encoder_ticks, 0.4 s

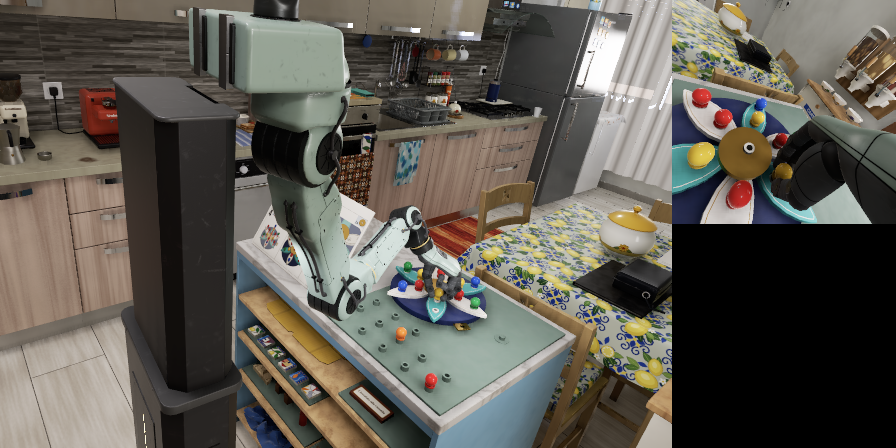R joints -23 20 87 -35 -87 58, 669 127 65, 4 -3 -100, 77 -64 5, 12, tips 20 39 148, 31 71 150, 8 70 149, -13 52 68. Torso joints 737. Base. Camera -307 -632 812, 55 72 -43, 82 -56 11
1791,2278,3039,1655,1059,2706,12,20,39,148,31,71,150,8,70,149,-13,52,68,737,0,0,2048

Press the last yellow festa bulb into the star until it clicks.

1790,2276,3009,1653,1083,2726,0,21,56,143,29,61,147,8,64,147,-13,51,68,737,0,0,2048
